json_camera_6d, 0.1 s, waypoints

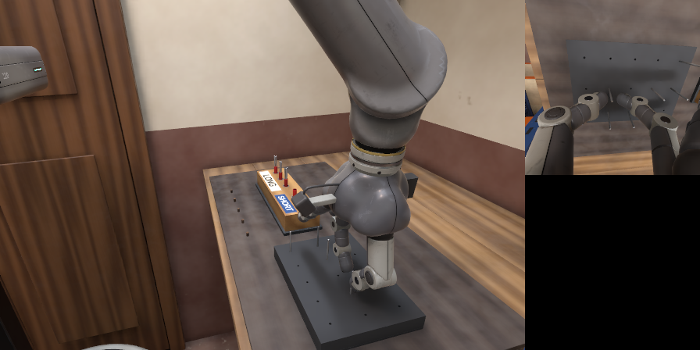R 134 139 457, 0 86 50, -25 -49 84, 13, tips 0 -19 176, 30 124 157, 0 17 178, -30 125 156. Camera 397, -3 -92 -40
{"arm": {"position": [0.134, 0.139, 0.457], "rotation": [-0.968, 0.129, -0.217, -0.252, -0.485, 0.837], "gripper": 0.013, "thumb": [0.000, -0.019, 0.176], "index": [0.030, 0.124, 0.157], "middle": [0.000, 0.017, 0.178], "ring": [-0.030, 0.125, 0.156]}}

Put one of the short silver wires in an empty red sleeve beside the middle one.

{"arm": {"position": [0.134, 0.139, 0.457], "rotation": [-0.967, 0.135, -0.215, -0.254, -0.486, 0.836], "gripper": 0.007, "thumb": [0.000, -0.016, 0.176], "index": [0.030, 0.124, 0.157], "middle": [0.000, 0.013, 0.178], "ring": [-0.030, 0.125, 0.156]}}
